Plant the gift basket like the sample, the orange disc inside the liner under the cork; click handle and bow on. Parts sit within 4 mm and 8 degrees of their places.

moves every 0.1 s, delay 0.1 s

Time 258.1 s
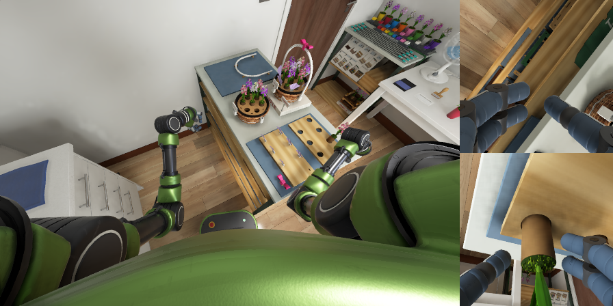C564 R664686349524588540415500552041t500470645i512528647m488529646e579655273 L466667373519591536542459581013t500516645i512486646m488485646e451656259

Rt500505500i500495500m500495500
Rt500505500i500495500m500495500
Ri500495500m500495500
Rt500505500i500495500m500495500
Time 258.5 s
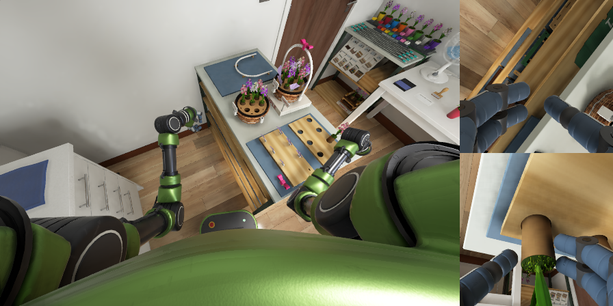C564 R664686349524588540415500552030t500476645i512523647m488523646e579655273 L466667373519591536542459581013t500516645i512486646m488485646e451656259

Rt500504500i500495500m500495500
Rt500499500i500495500m500501500
Rt500499500i500495500m500501500
R499499499t500503499i500499499m500498499
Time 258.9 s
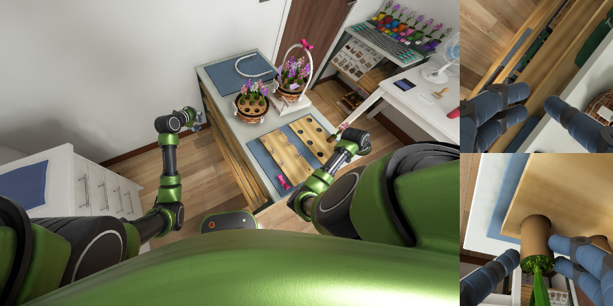C564 R664686349524588540415500552027t500476646i512519647m488522647e579655273 L466667373519591536542459581013t500516645i512486646m488485646e451656259

Rt500508498i500498499m500494499
R499497499
R499490499t500505499m500496499
R498480499t500505499i500496499m500495499
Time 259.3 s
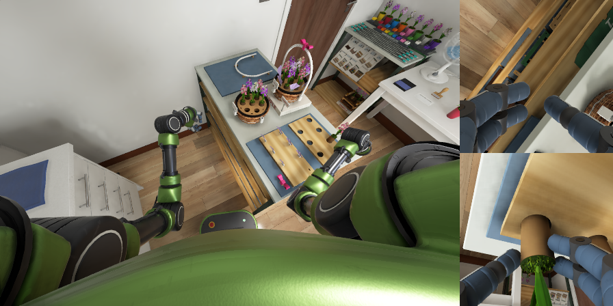C564 R663685349524588540415500552025t500478645i512519647m488522647e579655273 L466667373519591536542459581013t500516645i512486646m488485646e451656259

R491472501500497500500t500506498m500494498
R481469503500493499500
R464470509500489499500
R449473516500486500500
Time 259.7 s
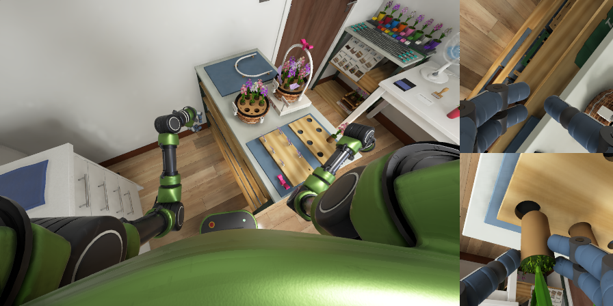C564 R658676350522588541411501547024t500479645i512519647m488522647e578655272 L466667373519591536542459581013t500516645i512486646m488485646e451656259

R438476524500485500500
R433480529499485501500i500495498m500493498
R432482532500485501500t500507498m500492498
R432484534500485501500t500508498i500494498
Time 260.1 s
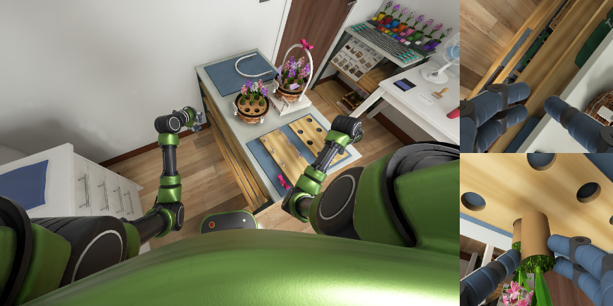C564 R636669360515589544405501531024t500478645i512518646m488522647e573656272 L466667373519591536542459581013t500516645i512486646m488485646e451656259

R432485535500485501500
R431486535500486501500
R431486535501486501500
R431486535501486501500
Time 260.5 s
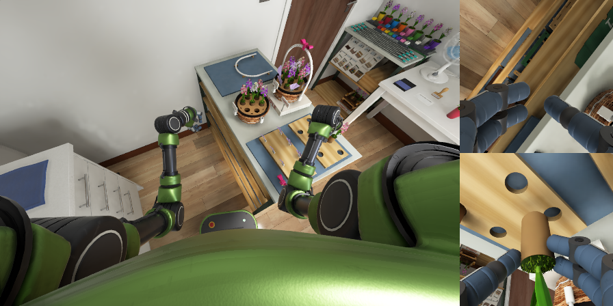C564 R613664372507589546401500514024t500479645i512518646m488522647e569656276 L466667373519591536542459581013t500516645i512486646m488485646e451656259

R431487535501486501500
R431487535500486500500
R431487535500486500500
R431487534500486501500t500506498i500496499
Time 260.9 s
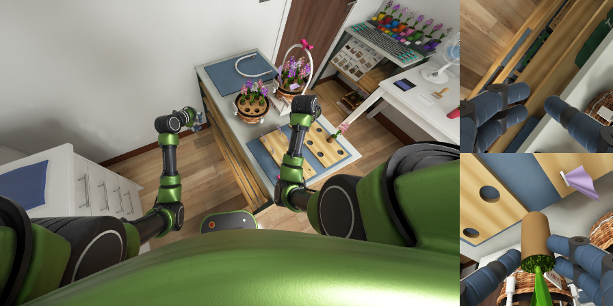C564 R589660384499589546400500498024t500479645i512518646m488522647e565654283 L466667373519591536542459581013t500516645i512486646m488485646e451656259

R431488534501486501500i500497499m500493498
R431488534501486501500i500496499
R431490534501485500500i500497499
R430491533501485500500t500505498
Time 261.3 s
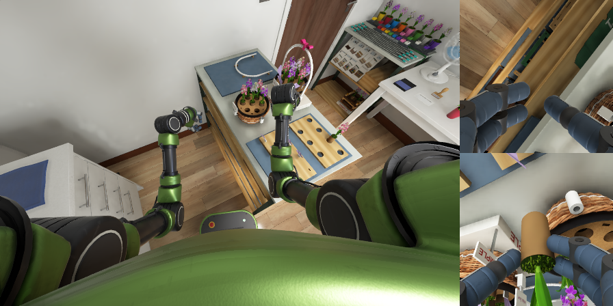C564 R565656395491589546402500481024t500479645i512518646m488522647e559650292 L466667373519591536542459581013t500516645i512486646m488485646e452656259

R430495533501485500500t500506498
R432499533501485501500t500507498i500496499m500492498
R440508530500485501500t500508498i500495499
R451516526500485500500
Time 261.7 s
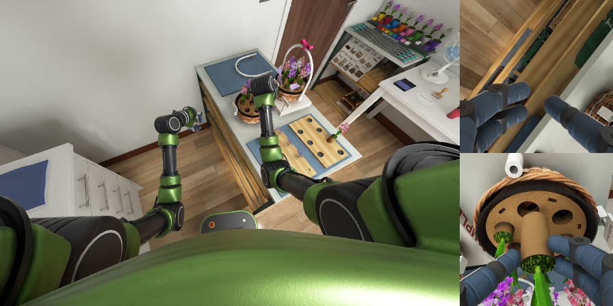C564 R539657408482588543407500462024t500479645i512518646m488521647e551645300 L466667373519591536542459581013t500516645i512486646m488485646e452656259

R469521517500489500500
R485521508m500491497
R497515501
Rt500505499i500498499m500493498
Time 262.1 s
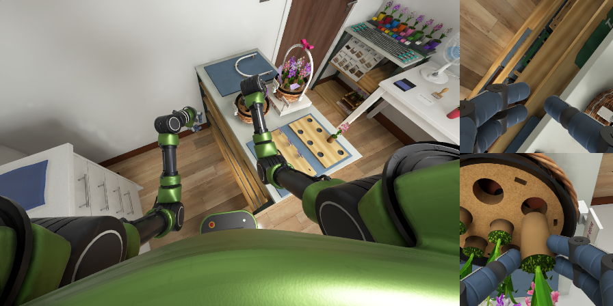C564 R533663411480589542410500455024t500479645i512518646m488521647e549644301 L466667373519591536542459581013t500516645i512486646m488485646e452656258

hold
Rm500494498
hold
hold
hold
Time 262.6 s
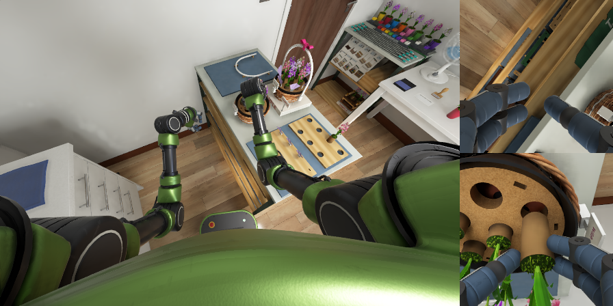C564 R533664411479588542410500455024t500478645i512518646m488521646e549644301 L466667373519591536542459581013t500516645i512486646m488485646e452656259

hold
R501499499
hold
R501499499
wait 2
R501502498498500499500
R500506497496500498500
R500511498496500498500
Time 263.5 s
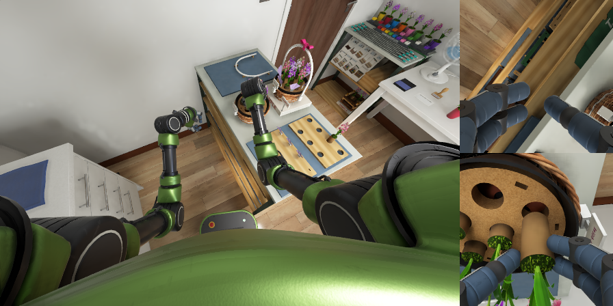C564 R534664411480589541410500455024t500478645i512518646m488521646e549644301 L466667373519591536542459581013t500516645i512486646m488485646e452656259

R500514498
R500518499499500500500
R500520499
R500520499
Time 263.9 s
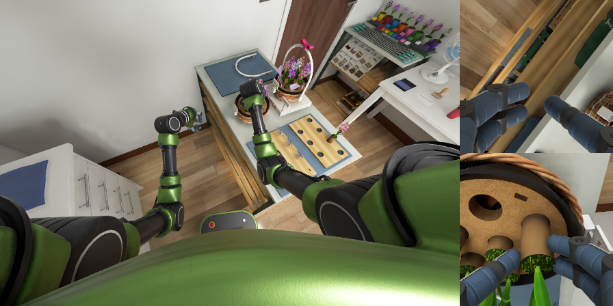C564 R534670410481590538411500455024t500478645i512518646m488521646e549644301 L466667373519591536542459581013t500516645i512486646m488485646e452656259

R501518498
R501512498
hold
R500501499
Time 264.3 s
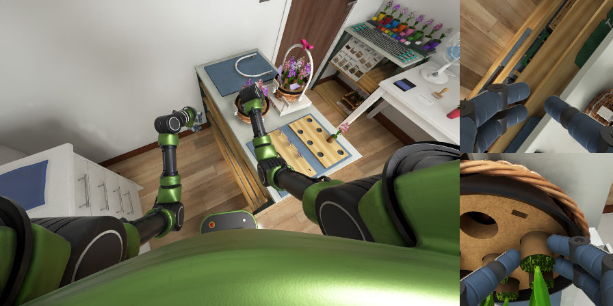C564 R534676410481590538410500455024t500478645i512518646m488521646e550645299 L466667373519591536542459581013t500516645i512486646m488485646e452656259

hold
hold
Rt500503499i500499500m500497499
Rt500501500i500499500m500499500
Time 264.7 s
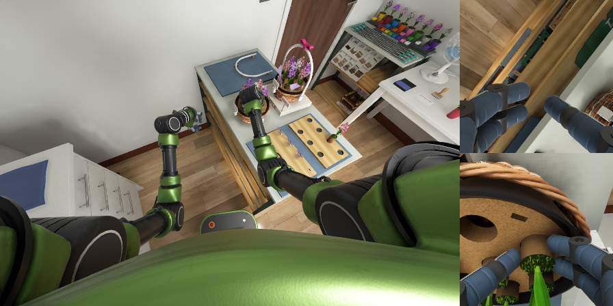C564 R534676410481590538410500455024t500478645i512518646m488521646e550645299 L466667373519591536542459581013t500516645i512486646m488485646e452656259

Rt500498500i500502500m500501500
Rt500497500i500503500m500503500
Rt500496500i500504500m500504500
Rt500492500i500510500m500508500
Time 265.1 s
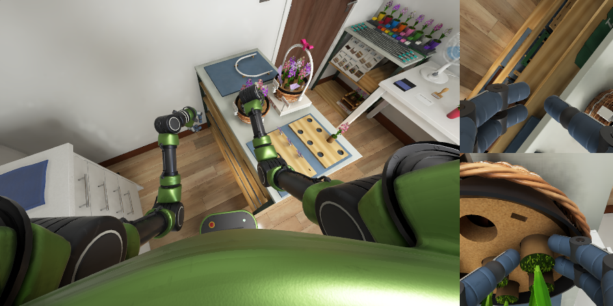C564 R534676410481590538410500455029t500476645i512520646m488523647e550645299 L466667373519591536542459581013t500516645i512486646m488485646e452656259

Ri500510500
hold
Ri500507500
hold
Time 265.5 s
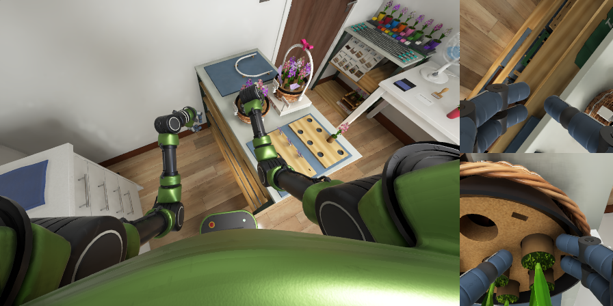C564 R534676410481590538410500455043t500469646i512527646m488530647e550645300 L466667373519591536542459581013t500516645i512486646m488485646e452656259

R501496495i500506501
R504489489i500506501
R508482482
R513477477
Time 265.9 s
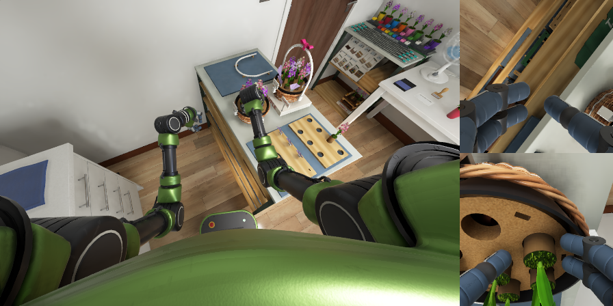C564 R534674408481590538410500455045t500468646i512531647m488531647e550646298 L466667373519591536542459581013t500516645i512486646m488485646e452656258

R523476475499498500500i500501500
R536479474498497500500i500498500
R552482477497496500500
R566485482497495500500
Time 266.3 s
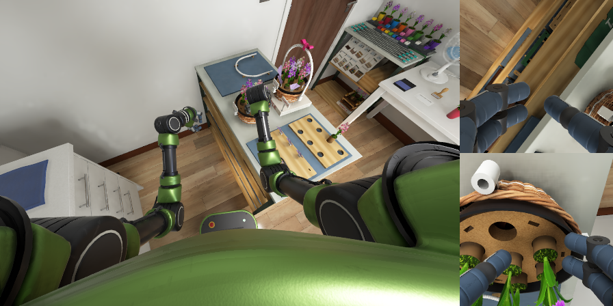C564 R543666401480591537411499454046t500468646i512533647m488531647e555649293 L466667373519591536542459581013t500516645i512486646m488485646e452656259

R575487488497495500500
R579489492497495500500
R580490494498496500500
R580491495498496500500
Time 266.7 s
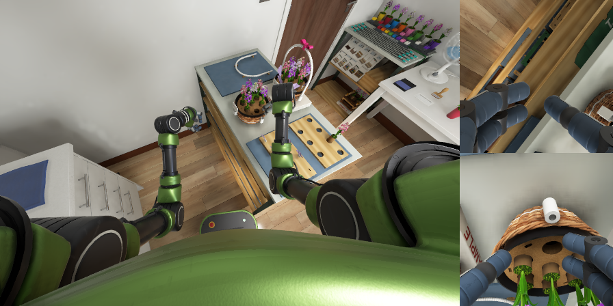C564 R568662397478592532414497448046t500468646i512532647m488531647e564649293 L466667373519591536542459581013t500516645i512486646m488485646e452656259

R579492494498497500500
R579492494498497499500
R580493492499497499500
R580495490499497499500
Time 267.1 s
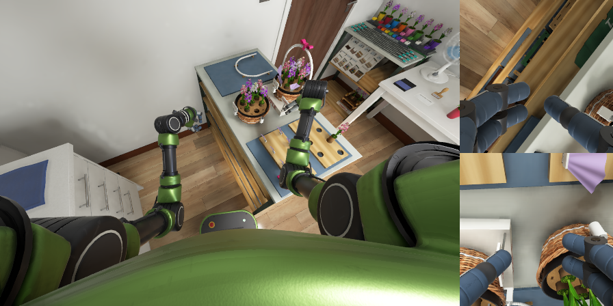C564 R595660396476593529417496445046t500468646i512532647m488531647e575647296 L466667373519591536542459581013t500516645i512486646m488485646e451656259

R579497486500497500500
R577501481
R574506474
R570511467501500500500
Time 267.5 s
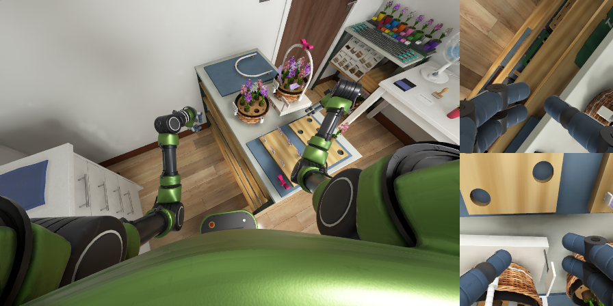C564 R623660392475593527419495442046t500468646i512532647m488531647e587644297 L466667373519591536542459581013t500516645i512486646m488485646e451656259

R564517459502502500500
R556523453503503500500
R547526450503503499500
R537526452503503499500
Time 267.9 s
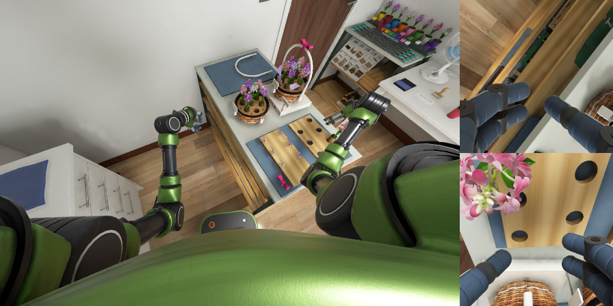C564 R645666378475592530417496444046t500468646i512532647m488531647e593646288 L466667373519591536542459581013t500516645i512486646m488485646e451656259

R530525455503504499500
R525525458504505500500
R520521466505506501500
R513515479506506501500
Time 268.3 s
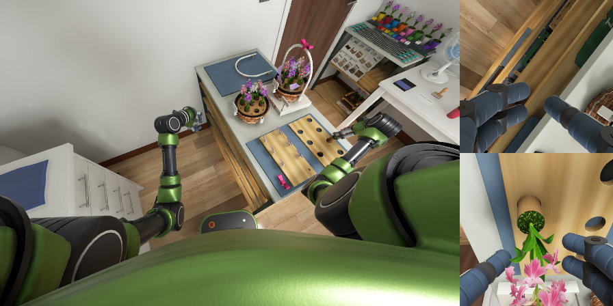C564 R657676363477590536414499448046t500468646i512532647m488531647e592650279 L466667373519591536542459581013t500516645i512486646m488485646e451656259

R506508491505505501500
R502503498
hold
R499499499501500500500
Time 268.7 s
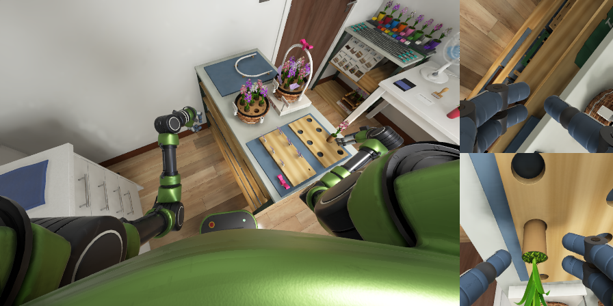C564 R658678361477588541412500452046t500468646i512532647m488531647e591651277 L466667373519591536542459581013t500516645i512486646m488485646e451656259

R499499499
hold
hold
hold
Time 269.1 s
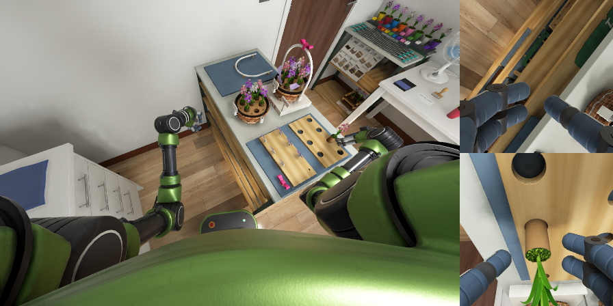C564 R659678361477588541412500452046t500468646i512532647m488531647e591651276 L466667373519591536542459581013t500516645i512486646m488485646e451656259

hold
hold
hold
hold
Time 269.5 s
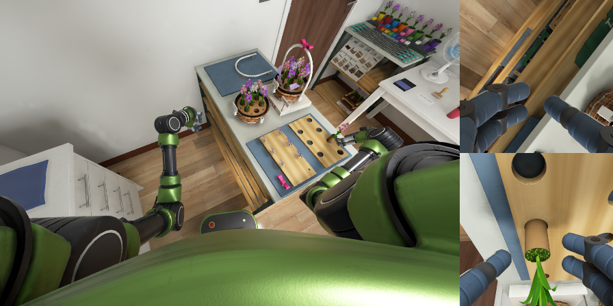C564 R658678361477588541412500452046t500468646i512532647m488531647e591651276 L466667373519591536542459581013t500516645i512486646m488485646e451656259

R497503505
R494508511
R491513517
R491514518
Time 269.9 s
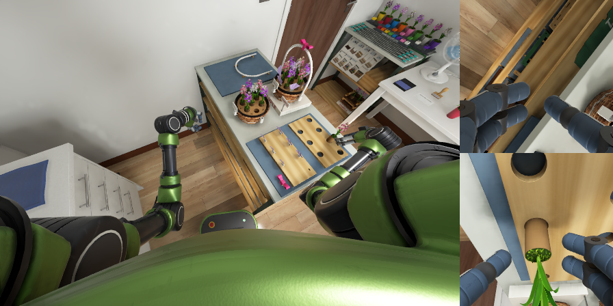C564 R657680363477588541412500452046t500468646i512532647m488531647e590651278 L466667373519591536542459581013t500516645i512486646m488485646e451656259

R492514515
R494512509
R496508504
hold
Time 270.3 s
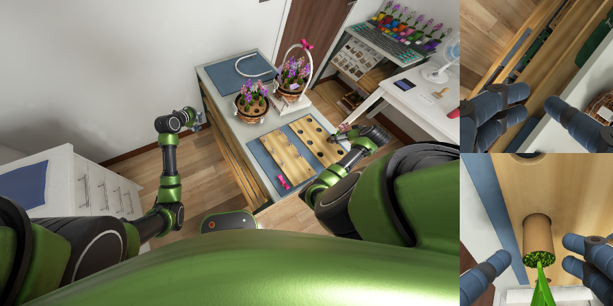C564 R655685368477588541412500452046t500468646i512532647m488531647e590651279 L466667373519591536542459581013t500516645i512486646m488485646e451656259

hold
hold
hold
hold
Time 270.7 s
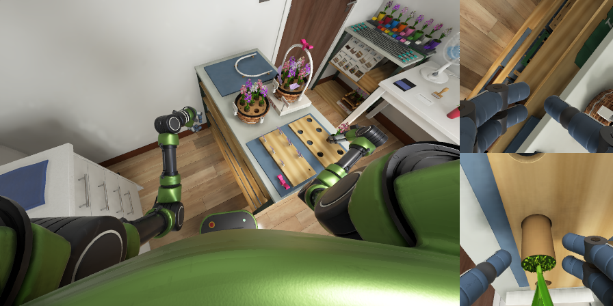C564 R655686369477588541412500452046t500468646i512532647m488531647e589651279 L466667373519591536542459581013t500516645i512486646m488485646e451656259

R499499499
hold
hold
Rt500505500i500494500m500495500
hold
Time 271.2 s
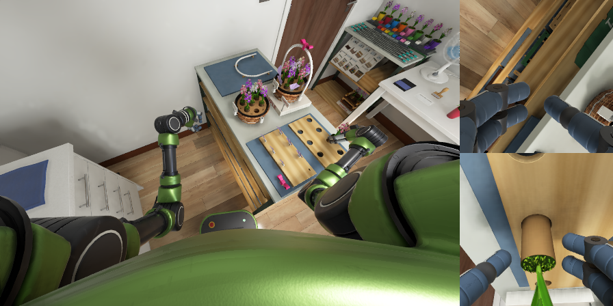C564 R655686369477588541412500452045t500469646i512531647m488530647e589651279 L466667373519591536542459581013t500516645i512486646m488485646e451656259

Rt500505500m500495500
Rt500505500i500494500m500495500
Rt500505500i500494500m500495500
Rt500505500i500494500m500495500
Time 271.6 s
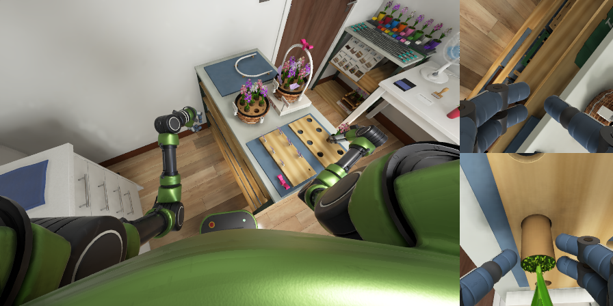C564 R655686369477588541412500452031t500475646i512524647m488524647e589651279 L466667373519591536542459581013t500516645i512486646m488485646e451656259

Rt500505500i500494500m500495500
Rt500501500i500494500m500499500
Ri500494500
Rt500503499i500498499m500497499
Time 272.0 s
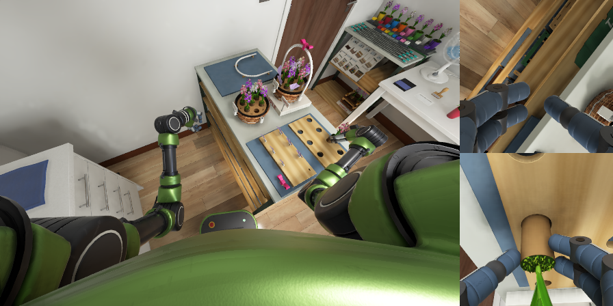C564 R655686369477588541412500452026t500477646i512518647m488523647e589651279 L466667373519591536542459581013t500516645i512486646m488485646e451656259

R499499499t500507498i500497499m500495499
Rt500509497i500497498m500494498
R499494499
R499485499t500507498i500496498m500494498
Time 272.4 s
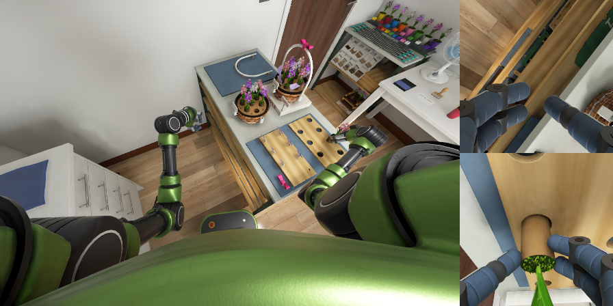C564 R655686368477588541412500452024t500479645i512518647m488522647e589651279 L466667373519591536542459581013t500516645i512486646m488485646e451656259

R495476501m500493498
R489470504500501500500
R475469509
R460469516499501500500
